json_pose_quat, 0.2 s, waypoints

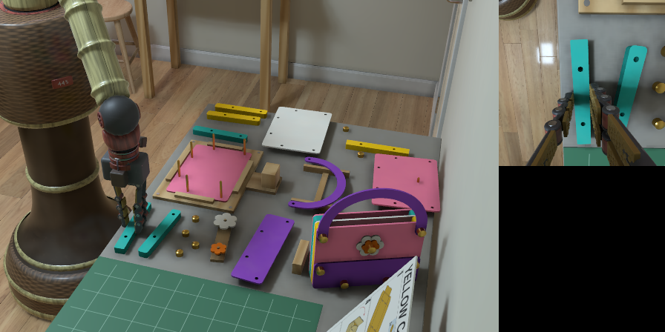R 787 -52 29, -1 0 -100, 72 69 0, 23. Base. Camera 1889 -445 973, -69 44 -57, 54 84 0
{"arm": {"position": [0.787, -0.052, 0.029], "rotation": [0.003, -0.393, -0.919, 0.001], "gripper": 0.023}, "base": [0.000, 0.000, 0.000]}

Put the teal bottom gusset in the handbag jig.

{"arm": {"position": [0.787, -0.050, 0.044], "rotation": [0.005, -0.391, -0.921, 0.000], "gripper": 0.022}, "base": [0.001, 0.000, 0.000]}
